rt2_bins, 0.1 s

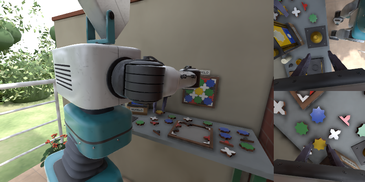R 556 84 45, 10 18 -98, -89 45 -1, 57. L 298 268 190, 0 0 -100, -95 -30 0, 70. Base. Camera -179 -454 390, 67 71 -22, 73 -69 2

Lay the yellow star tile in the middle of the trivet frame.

0 125 112 130 128 128 127 160 128 128 128 128 128 128 116 128 128 128
